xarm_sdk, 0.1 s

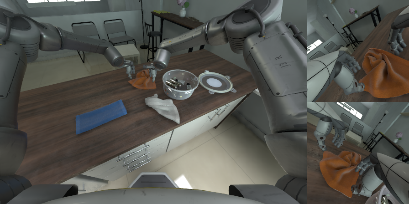R 759 9 931, 6 9 -99, 99 15 7, 43, tips 14 21 134, 25 80 135, 6 80 135, -11 80 131. L 800 164 932, 9 -9 -99, -99 10 -10, 42, tips 14 -22 134, 25 -80 135, 7 -80 135, -11 -80 131. Base. Head 0 49. Camera 136 1 1378, 66 0 -75, 0 -100 0
right.set_servo_cartesian([758.8, 8.8, 931.3, 176.0, -4.4, 99.0])
right.set_gripper_position(349)
right.move_thumb(13.8, 21.2, 133.9)
right.move_index(25.0, 79.8, 135.4)
right.move_middle(6.4, 80.1, 135.5)
right.move_ring(-11.4, 80.2, 131.3)
left.set_servo_cartesian([800.0, 164.4, 931.6, -174.3, -4.8, -96.2])
left.set_gripper_position(343)
left.move_thumb(13.8, -21.8, 134.0)
left.move_index(24.6, -80.0, 135.3)
left.move_middle(6.6, -79.7, 135.5)
left.move_ring(-11.4, -80.4, 131.1)
base.move(0.0, 0.0, 0.0)
head.move(0.0, 48.7)

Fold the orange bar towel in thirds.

right.set_servo_cartesian([763.8, 8.7, 904.3, 175.5, -4.8, 99.0])
right.set_gripper_position(348)
right.move_thumb(14.1, 21.3, 133.9)
right.move_index(25.0, 80.3, 135.7)
right.move_middle(6.3, 79.9, 135.4)
right.move_ring(-11.4, 80.3, 131.3)
left.set_servo_cartesian([802.1, 166.4, 904.4, -174.1, -4.8, -96.3])
left.set_gripper_position(346)
left.move_thumb(14.2, -21.0, 134.1)
left.move_index(24.6, -79.8, 135.3)
left.move_middle(6.7, -79.7, 135.5)
left.move_ring(-11.3, -80.6, 131.1)
base.move(-0.1, 0.1, 0.0)
head.move(0.1, 48.6)
